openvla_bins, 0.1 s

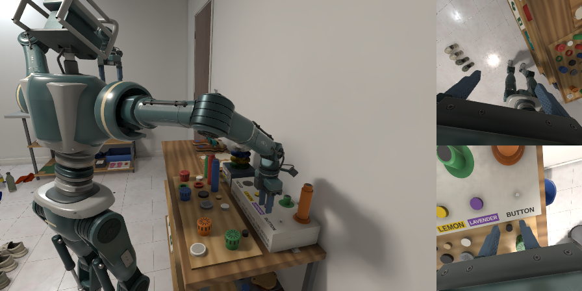R 166 213 787, -2 94 33, 29 33 -90, 40. L -528 -318 1098, -5 95 32, 90 18 -40, 110. Base. Camera 583, 5 -95 -32

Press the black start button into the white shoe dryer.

116 142 132 128 128 129 92 128 128 128 128 128 128 255 128 128 128
